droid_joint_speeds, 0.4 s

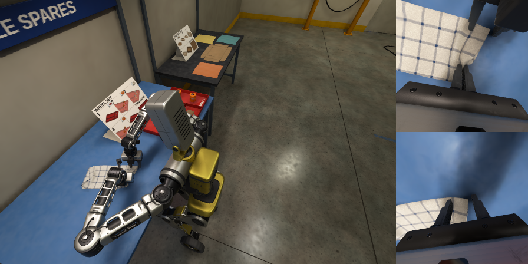R joints 115 6 -114 100 -68 61 150, 373 45 17, 1 9 -100, -91 -41 -5, 45. L joints 98 62 -98 134 -95 68 8, 356 150 24, 21 -28 -94, -91 -41 -8, 4. Torso joints 312. Base. Camera -219 475 1005, 25 -63 -74, -93 -37 0

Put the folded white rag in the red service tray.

[-0.02, -0.01, -0.01, -0.01, -0.02, -0.02, 0.00, 0.59, 0.00, 0.00, 0.00, 0.00, 0.00, 0.00, 0.00, 0.96, 0.000, 0.000, 0.000, 0.000]
